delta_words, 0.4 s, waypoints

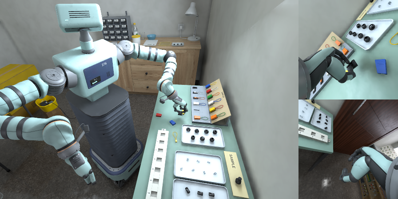R -238 525 247, 0 100 0, 64 0 -77, 16, tips 14 19 91, 14 60 92, 5 36 62. L 151 646 678, 3 100 -2, -96 3 29, 5, tips 15 -26 90, 15 -50 92, 5 -37 57. Base. Camera 688, -4 62 79, 100 6 0

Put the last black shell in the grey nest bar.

R up 1 open 1t500500500m500500500 L right 13 up 29 away 5 tipnear 2 cw 17 tipleft 1 close 3t500498499i500503499m500500500 B500500500
